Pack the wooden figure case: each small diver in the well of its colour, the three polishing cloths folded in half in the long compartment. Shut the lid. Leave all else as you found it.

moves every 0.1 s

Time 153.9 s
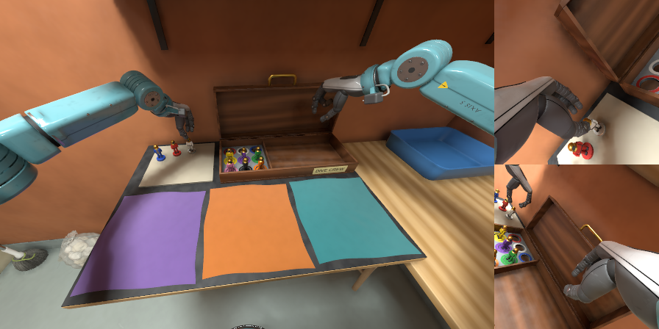C543 R555558368484596525448470580011t515528624i516565625m507544574e617539281 L446583381501600508487508401027t515474624i521432625m504432625e405541291 E497543

L495513504
L499512501
L500511500
L500510500
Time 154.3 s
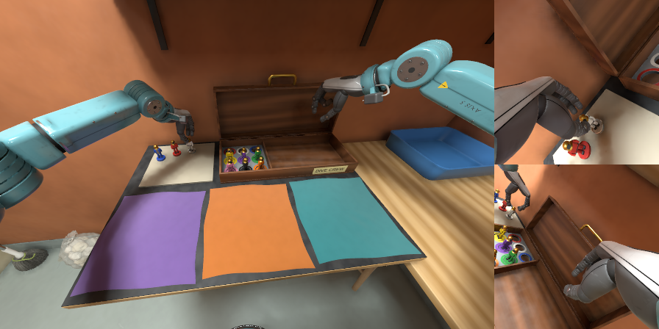C543 R555558368484596525448470580011t515528624i516565625m507544574e617539281 L445588382501600509487509401027t515474624i521432625m504432625e405544291 E497543

L500508500
L500506500e499499499
L500504500
L500502500
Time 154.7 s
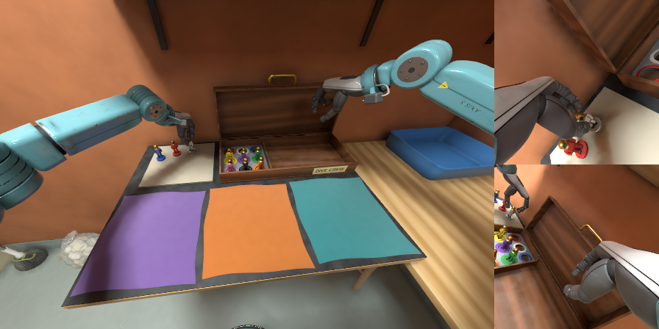C543 R555558368484596525448470580011t515528624i516565625m507544574e617539281 L445590382501600509487509401027t515474624i521432625m504432625e404544291 E497543

hold
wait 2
Lt500495500i500504500m500504500
hold
Lm500504500
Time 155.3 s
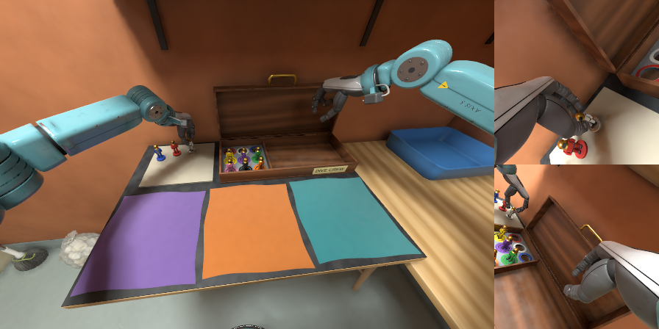C543 R555558368484596525448470580011t515528624i516565625m507544574e617539281 L445590382501600509487509401021t515471624i521435625m504435625e405544291 E497543

Lt500496500i500504500m500504500
Lt500497500i500504500m500504500
Lt500497500m500504500
Lt500496500i500504500m500504500
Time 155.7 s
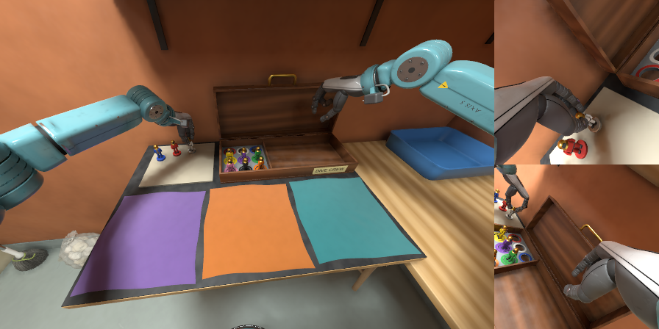C543 R555558368484596525448470580011t515528624i516565625m507544574e617539281 L445590382501600509487509401013t515467624i521439625m504439625e405544291 E497543

Lt500496500i500504500m500504500
Lt500496500i500504500m500505500
Lt500499500i501500500m499500500
Lt500495498i500502499m500500499
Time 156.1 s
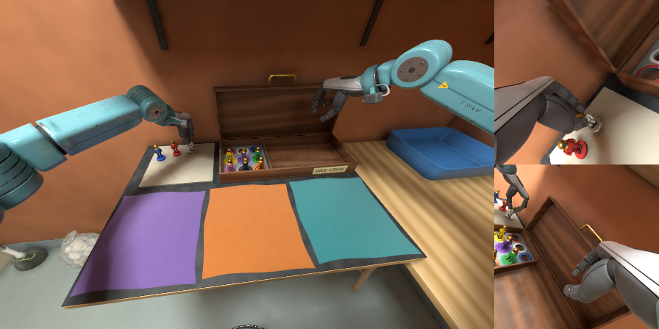C543 R555558368484596525448470580011t515528624i516565625m507544574e617539281 L445590382501600509487509401009t515466625i521442626m504442626e405544291 E497543

Lt500491497i500504498m500501498
Lt501490497i499506498m500503499
Lm500504499
Lt501495498i500504499m500503499
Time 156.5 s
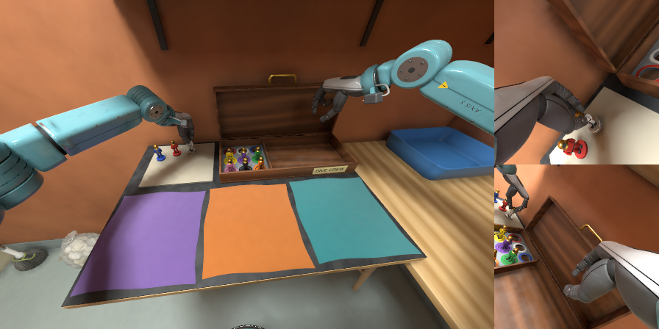C543 R555558368484596525448470580011t515528624i516565625m507544574e617539281 L445590382501600509487509401007t515464624i521442625m504442625e405544291 E497543

hold
hold
hold
L500495500
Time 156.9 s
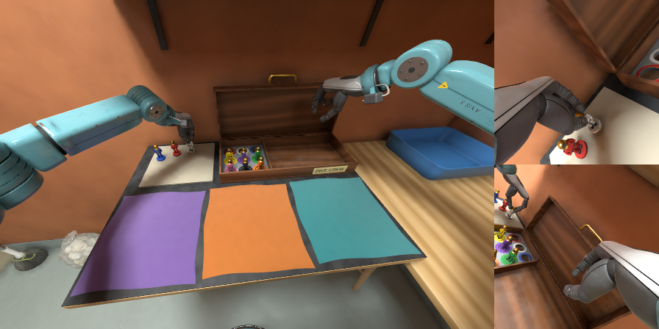C543 R555558368484596525448470580011t515528624i516565625m507544574e617539281 L445590382501600509487509401007t516464624i522442625m504442625e405544291 E497543

L500488500
L500478500
L501472499
L506467496
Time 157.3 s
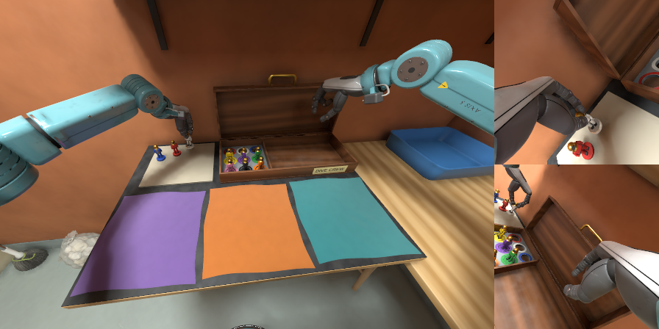C543 R555558368484596525448470580011t515528624i516565625m507544574e617539281 L445582382501600509487509401007t516464624i522442625m504442625e405541291 E497543

L512467492
L520474486
L526483481
L530490478e501491500
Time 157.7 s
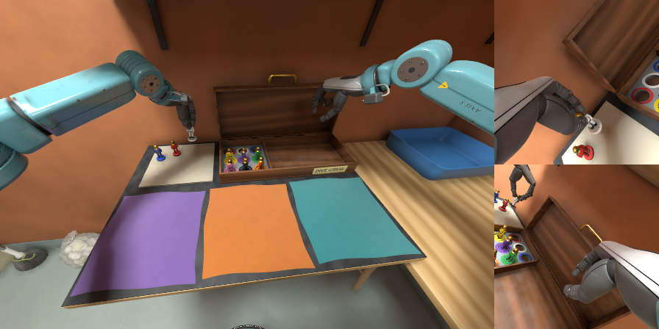C543 R555558368484596525448470580011t515528624i516565625m507544574e617539281 L453571376501600509487509401007t516464624i522442625m504442625e405536291 E497543

L532494480t500493498i499504498e505491502
L535497488t500492498i499505498m501503499
L538499496
L539500501
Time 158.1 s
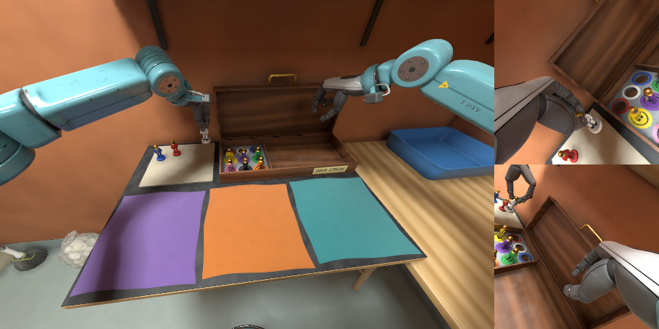C543 R555558368484596525448470580011t515528624i516565625m507544574e617539281 L467569371501600509487509401007t515464624i521442625m504442625e410533293 E497543

L539500504
L538501507
L537502510t501491497
L536504514m500504498e540498508
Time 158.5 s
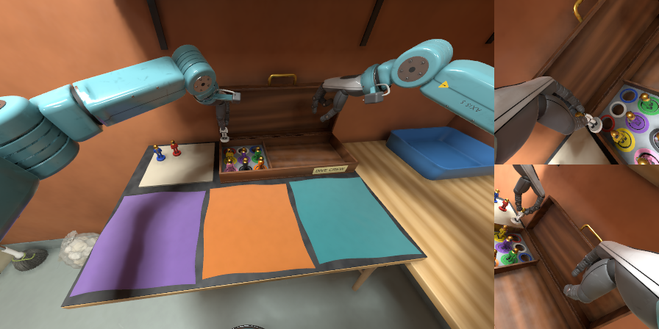C543 R555558368484596525448470580011t515528624i516565625m507544574e617539281 L481570373501600508487508401007t515464624i521442625m505442625e424533298 E497543

L534507516
L529514515
L522523511
L513529507
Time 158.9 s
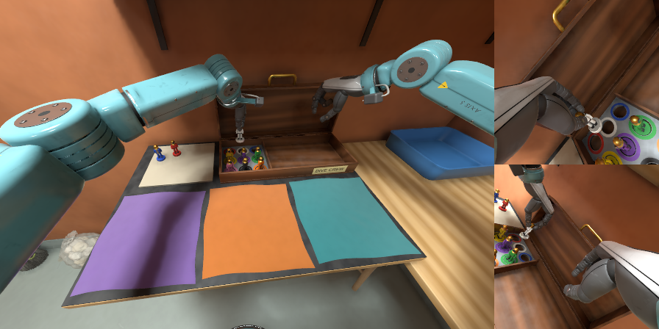C543 R555558368484596525448470580011t515528624i516565625m507544574e617539281 L494574379501600508487508401006t515464624i521442625m504442625e440536300 E497543

L506529503
L501524501
L500517500
hold
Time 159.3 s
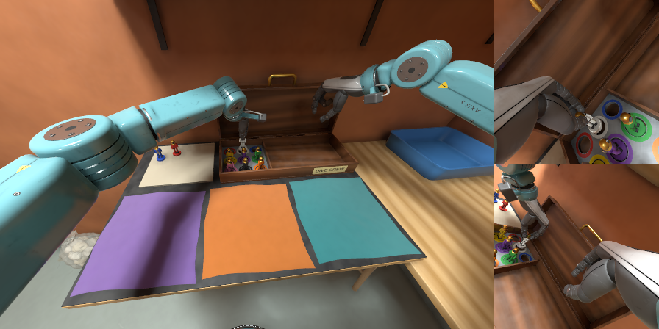C543 R555558368484596525448470580011t515528624i516565625m507544574e617539281 L497586380501600509487509401006t515464624i521442625m504442625e441541300 E497543

L500503500
hold
hold
hold
L501500499501500500500
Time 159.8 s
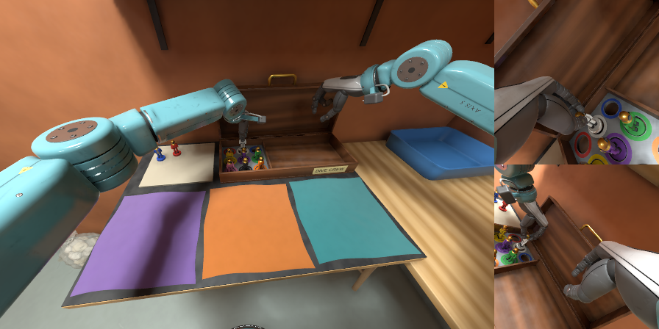C543 R555558368484596525448470580011t515528624i516565625m507544574e617539281 L497587380501600509487509401006t515464624i521442625m504442625e441542300 E497543

L501500499503500501500
L501501499504500501500
L500502498504500501500
L500502498503500501500
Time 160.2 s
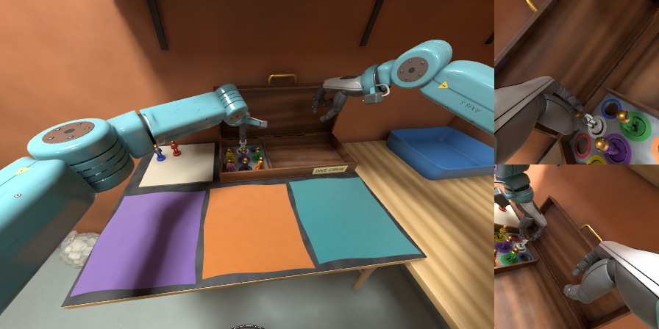C543 R555558368484596525448470580011t515528624i516565625m507544574e617539281 L497587380500599514487514402006t515464624i521442625m504442625e440542300 E497543

L501501499503500501500
L501501500
L500502500
L499503500
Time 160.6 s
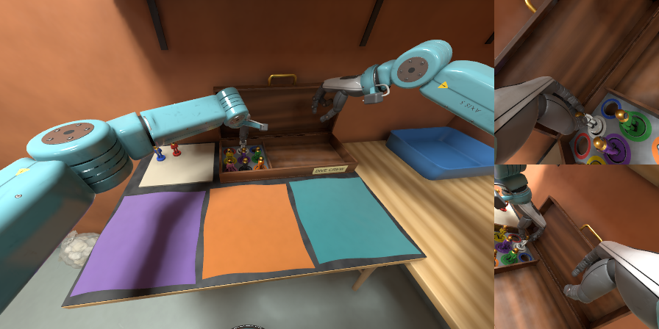C543 R555558368484596525448470580011t515528624i516565625m507544574e617539281 L497588380499599516487516402006t515464624i521442625m504442625e439543300 E497543

L500504500
L500505500e501499500
L500505500
L500504500
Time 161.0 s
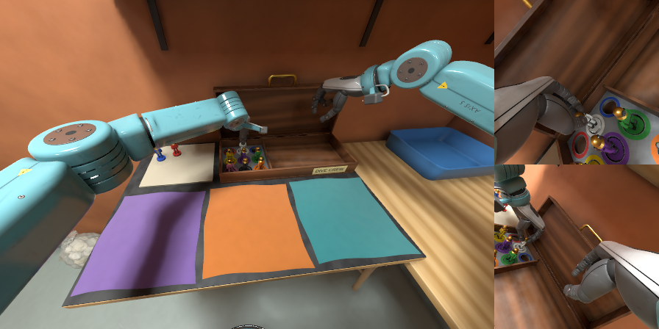C543 R555558368484596525448470580011t515528624i516565625m507544574e617539281 L497590380499599516487516402006t515464624i521442625m504442625e439543300 E497543

L500504500
hold
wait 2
Lt500496499i500503499m500502499
Lt500499500i500501500m500501500
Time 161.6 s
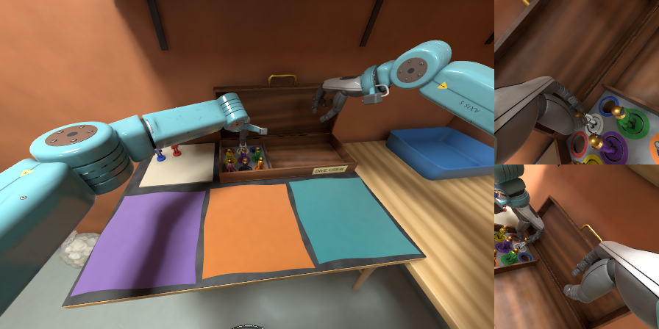C543 R555558368484596525448470580011t515528624i516565625m507544574e617539281 L497591380499599516487516402007t515464624i521442625m504442625e439544300 E497543

Lt500501500i500499500m500499500
Lt500502500i500498500m500498500
Lt500502500i500497500m500497500
Lt500503500i500497500m500497500
Lt500507500i500493500m500493500
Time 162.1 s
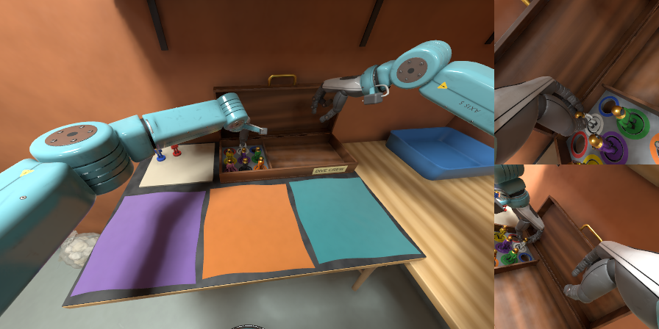C543 R555558368484596525448470580011t515528624i516565625m507544574e617539281 L497591380499599516487516402014t515468624i521439625m504438625e439543300 E497543

hold
Lt500505500i500495500m500495500
hold
hold
Lt500501500
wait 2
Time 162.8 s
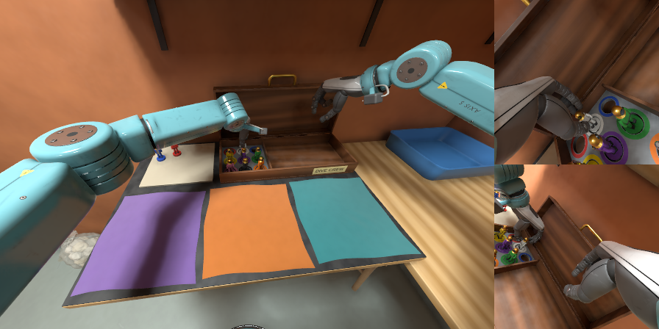C543 R555558368484596525448470580011t515528624i516565625m507544574e617539281 L497591380499599516487516402026t515474624i521433625m504432625e439543300 E497543

L501494500
L500487499
L495478497499500500500
L487474494498500500500
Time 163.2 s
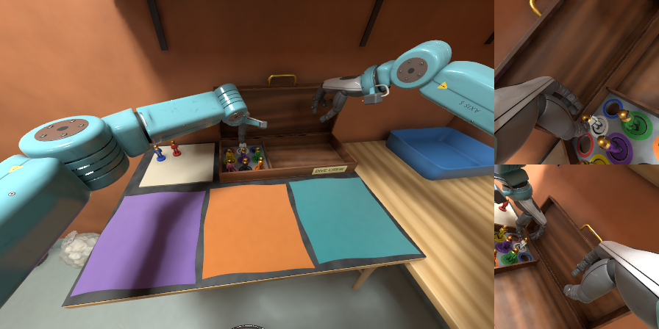C543 R555558368484596525448470580011t515528624i516565625m507544574e617539281 L496584379499599515487515402026t515474624i521433625m504432625e438541300 E497543

L478478489497500499500
L470486485496500498500
L465493485495500498500e462493494
L464496488496500499500
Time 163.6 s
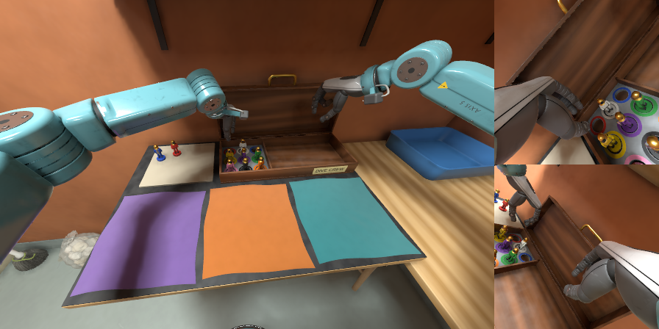C543 R555558368484596525448470580011t515528624i516565625m507544574e617539281 L484578373501599510487510401026t515474624i521433625m504432625e425537298 E497543

L463498491
L462499493
L462500495
L462500496
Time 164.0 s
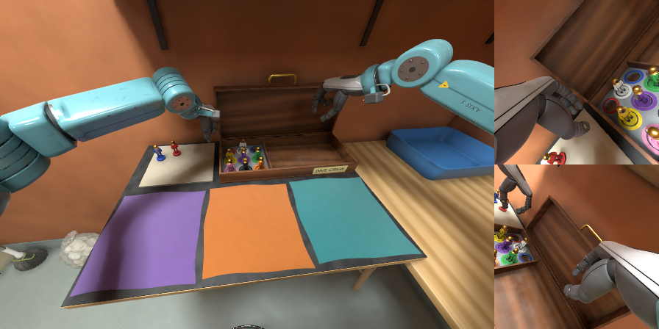C543 R555558368484596525448470580011t515528624i516565625m507544574e617539281 L468578370501600509487509401026t515474624i521433625m504432625e411537294 E497543

L462500499e474499487
L461500502
L462500506
L463502509
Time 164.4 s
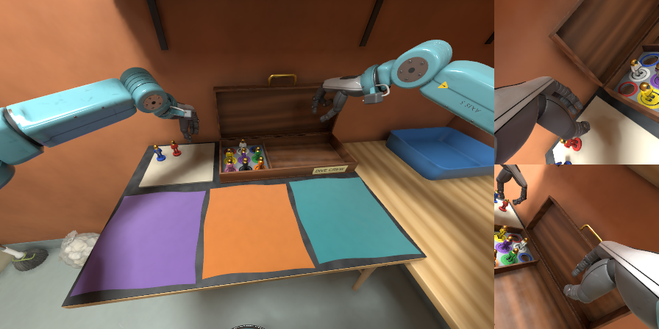C543 R555558368484596525448470580011t515528624i516565625m507544574e617539281 L452578371501600509487509401026t515474624i521433625m504432625e401538288 E497543

L463502512
L463502512
L465506511
L468510510
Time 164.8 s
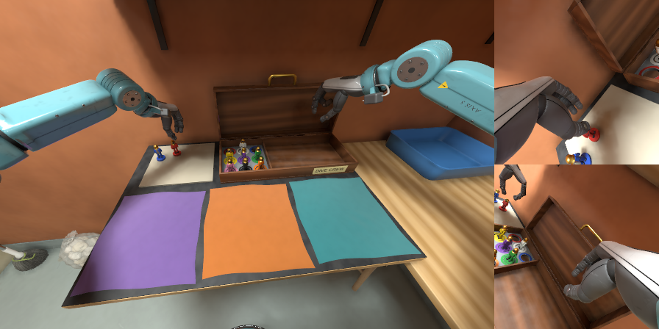C543 R555558368484596525448470580011t515528624i516565625m507544574e617539281 L437580376501600509487509401026t515474624i521433625m504432625e396540286 E497543

L477513507e496503498
L486513504
L494512501
L498512500
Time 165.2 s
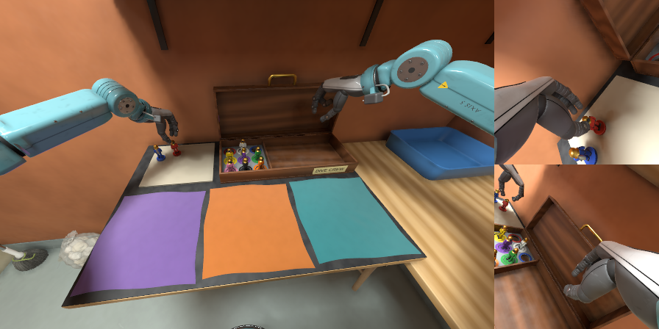C543 R555558368484596525448470580011t515528624i516565625m507544574e617539281 L432585378501600509487509401026t515474624i521433625m504432625e395542285 E497543

L500512500
L501510500
L501508500
L500506500
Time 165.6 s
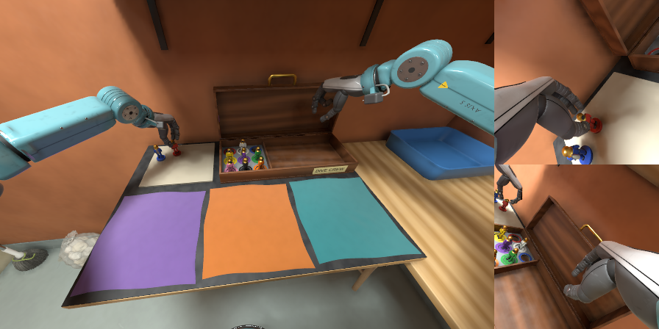C543 R555558368484596525448470580011t515528624i516565625m507544574e617539281 L432589378501600509487509401026t515474624i521433625m504432625e395544284 E497543

L500504500
L500502500
hold
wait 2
Lt500496500i500503500m500505500
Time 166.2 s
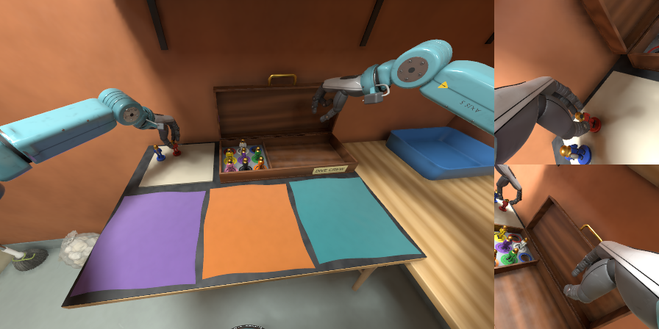C543 R555558368484596525448470580011t515528624i516565625m507544574e617539281 L432590378501600509487509401026t515474624i521433625m504433625e395544284 E497543

hold
Li500503500m500505500
Lt500497500i500503500m500505500
Lt500497500i500503500m500505500
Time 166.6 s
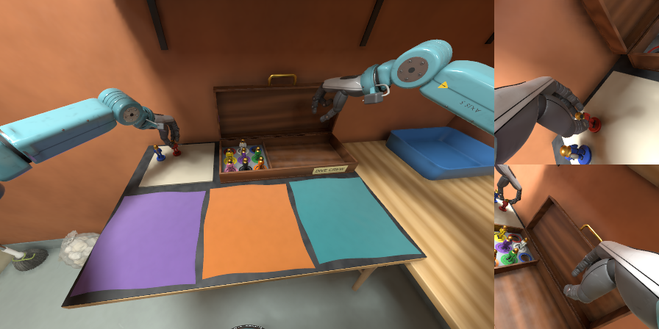C543 R555558368484596525448470580011t515528624i516565625m507544574e617539281 L432590378501600509487509401016t515469624i521437625m504439625e395544284 E497543

Li500503500m500505500
Lt500497500i500504500m500505500
Lt500497501m500501500
Lt500501500i500504500
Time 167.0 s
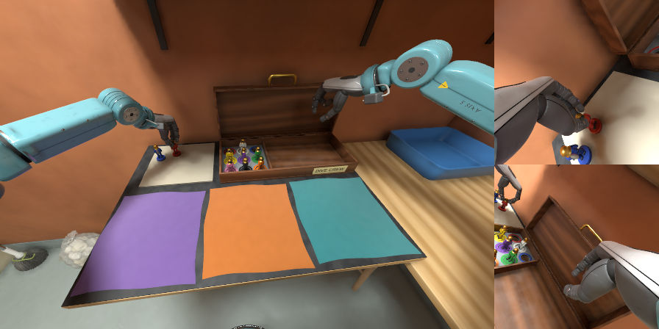C543 R555558368484596525448470580011t515528624i516565625m507544574e617539281 L432590378501600509487509401011t515468625i521441625m504442626e395544284 E497543

Li500504500
Li500504500
Li500504501
Li500504500
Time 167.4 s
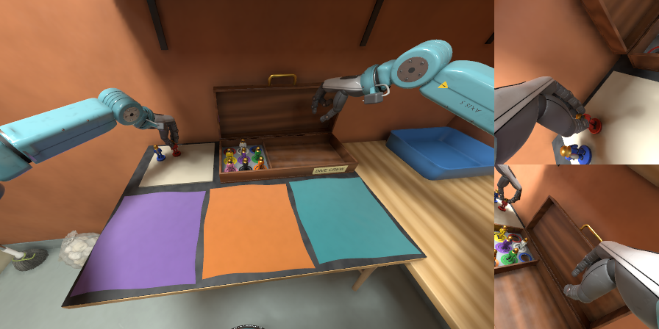C543 R555558368484596525448470580011t515528624i516565625m507544574e617539281 L432590378501600509487509401011t515469624i521445626m504442626e395544284 E497543

Li500505500
Lt500496499i500502498m500502499
Lt500494499i500502499
hold
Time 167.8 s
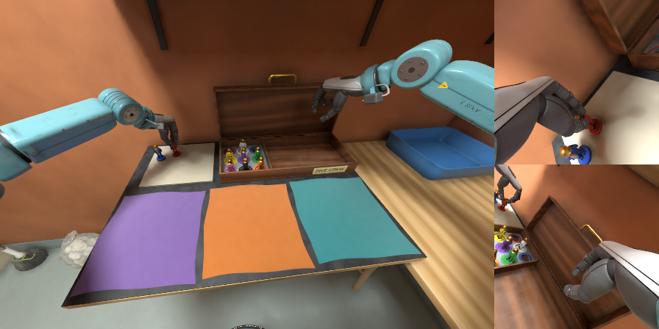C543 R555558368484596525448470580011t515528624i516565625m507544574e617539281 L432590378501600509487509401008t515468624i521447625m504443625e395544284 E497543

Lt500495499m500502499
Lt500495499i499503499m500503499
Lt500494498i499504498
hold
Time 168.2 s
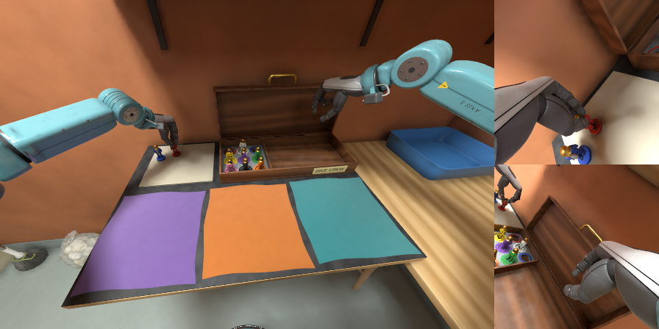C543 R555558368484596525448470580011t515528624i516565625m507544574e617539281 L432590378501600509487509401006t515467624i521448625m504443625e395544284 E497543

Lt500493499m500504499
hold
Lt501493498
L500495500
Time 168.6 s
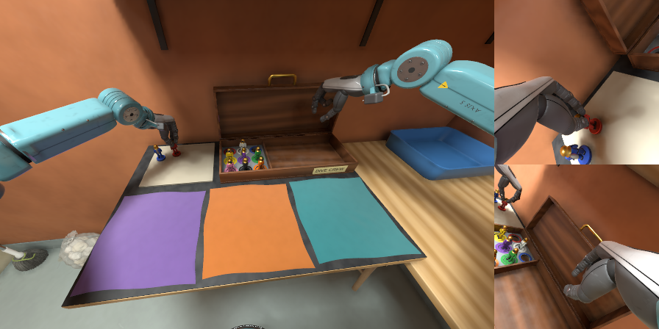C543 R555558368484596525448470580011t515528624i516565625m507544574e617539281 L432590378501600509487509401006t515466624i521447625m504443625e395544284 E497543

L500489500t500492498i500505499m501505498
L500479500
L502472500t500492498
L507466499
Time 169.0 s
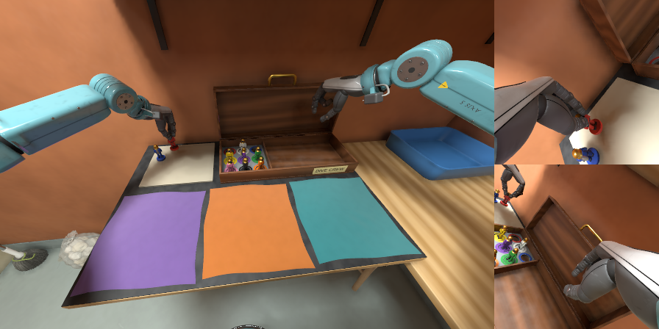C543 R555558368484596525448470580011t515528624i516565625m507544574e617539281 L432580378501600509487509401005t515466624i521449625m504443625e395541285 E497543

L513466497
L523475493e507485505
L531485491e508488505
L536492489e510493507
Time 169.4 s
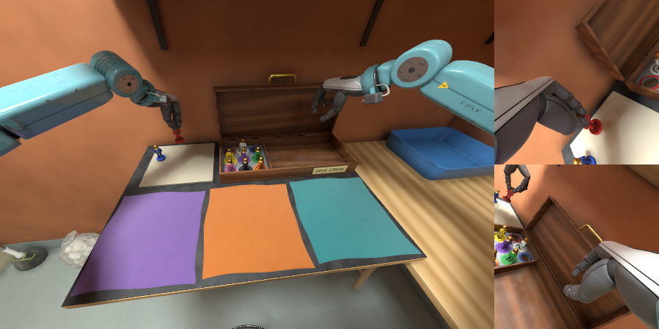C543 R555558368484596525448470580011t515528624i516565625m507544574e617539281 L443571375501600509487509401005t516466624i521449625m504443626e398535286 E497543

L538495489e511495507
L538497490e514494508
L538497492
L539498495
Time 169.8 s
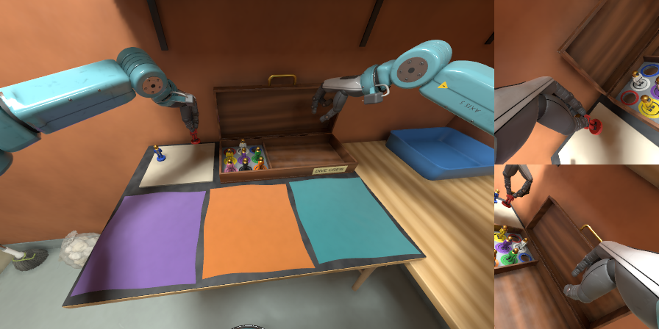C543 R555558368484596525448470580011t515528624i516565625m507544574e617539281 L458570371501600509487509401005t516466624i521449625m504443626e403533290 E497543

L539500498
L539500501
L538500503
L536502509
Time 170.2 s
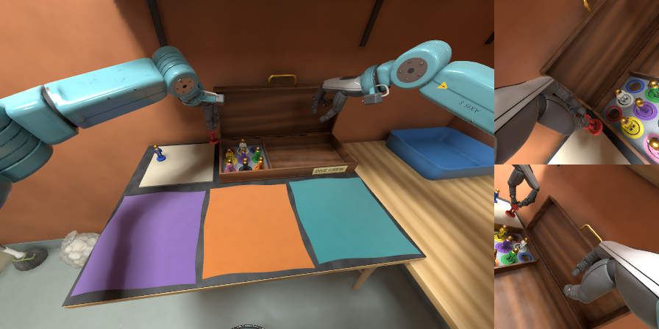C543 R555558368484596525448470580011t515528624i516565625m507544574e617539281 L474570372501600509487509401005t516466624i521449625m504443626e414533295 E497543

L532506514i499503499m500506498
L524515517e529505508
L515525516e522509506
L507531511t499491497m500506497
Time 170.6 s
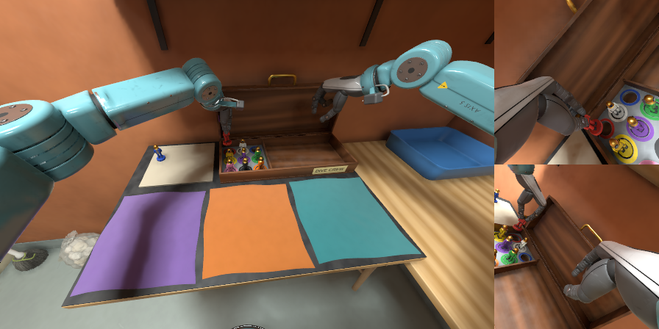C543 R555558368484596525448470580011t515528624i516565625m507544574e617539281 L483577378501600508487509401005t516466624i521448625m504444626e427535298 E497543

L503531505t499492498i500503499m500505497
L501524502t499493498i500502499
L500516500
L500508500
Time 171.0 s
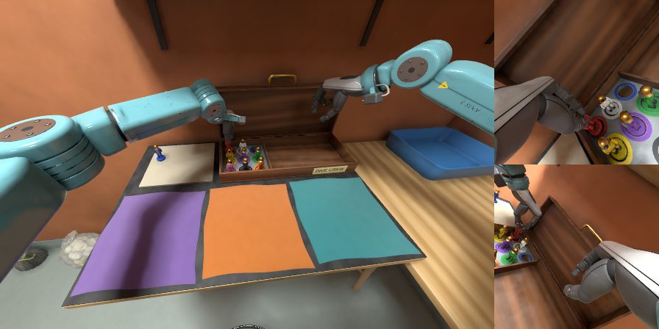C543 R555558368484596525448470580011t515528624i516565625m507544574e617539281 L484586379501600509487509401005t515466624i521448625m503444625e428540299 E497543

Lm501505498
hold
hold
L500500500501500500500
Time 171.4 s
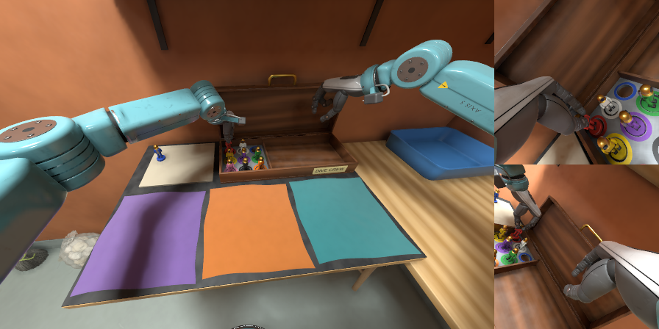C543 R555558368484596525448470580011t515528624i516565625m507544574e617539281 L484587379501600509487509401005t515466624i521448625m504444626e428541299 E497543

L501501500502500500500
L501501499503500501500
L502501499504500501500
L502501500504500501500
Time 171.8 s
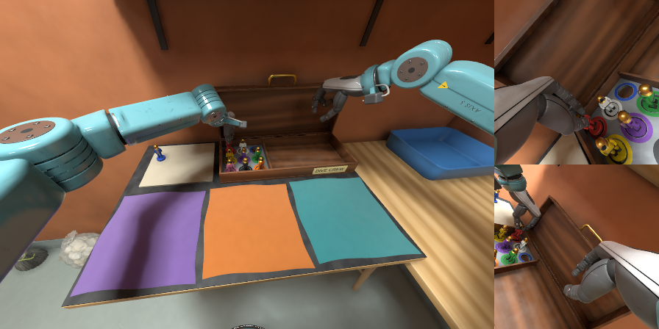C543 R555558368484596525448470580011t515528624i516565625m507544574e617539281 L485587379500599514487514402005t515466624i521448625m504444626e427541299 E497543

L501501500503500500500
L500501500
L500502500
L500503500
